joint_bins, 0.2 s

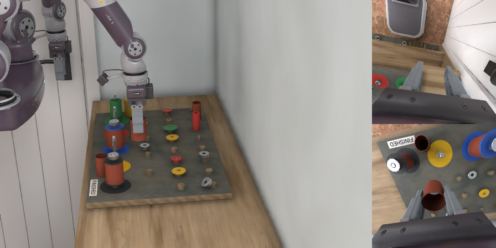R joints -6 18 33 98 -1 31 7, 424 -149 161, 0 -1 -100, 0 100 -1, 43. L joints 53 -5 37 139 -2 9 -51, 168 335 162, 0 1 -100, -1 100 1, 48. Torso joints 800. Base. Camera 428 -1650 798, 8 92 -39, 100 -10 -2

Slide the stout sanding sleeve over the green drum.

103 125 126 129 128 132 153 106 128 128 128 128 128 128 128 129 128 128 128 128
